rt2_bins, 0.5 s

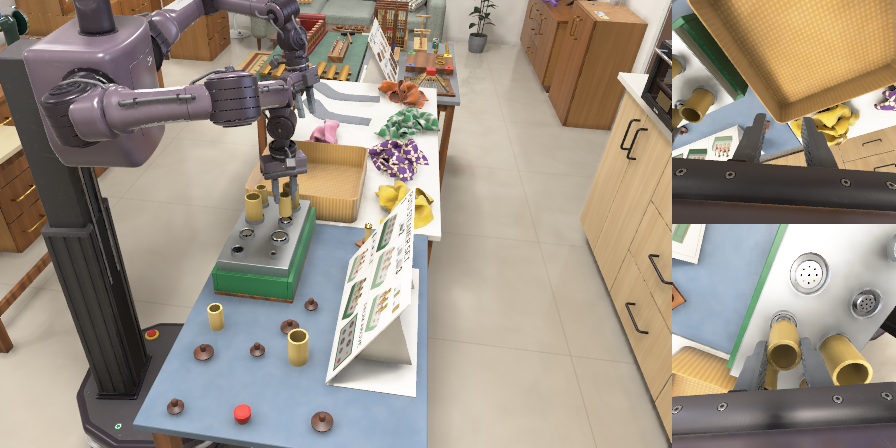R 435 24 190, 0 0 -100, -93 -36 0, 33. L 483 307 306, 20 -17 -96, 66 76 0, 36. Base. Camera 537 -1143 937, 2 81 -58, 100 -1 3

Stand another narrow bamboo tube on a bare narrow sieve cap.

0 128 127 111 128 128 128 201 128 128 128 128 128 128 171 128 128 128
